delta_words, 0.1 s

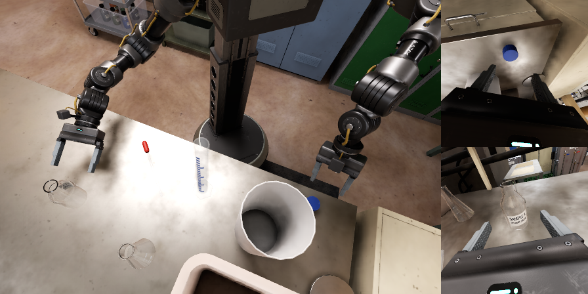R -407 663 263, -17 28 -95, -98 0 18, 104. L 358 630 209, -4 88 -46, 75 -28 -60, 76. Camera 753, 5 89 45, 100 -6 0

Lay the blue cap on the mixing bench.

R right 5 up 12 away 24 tipaway 0 L left 1 up 29 away 12 tipnear 4 tipleft 1
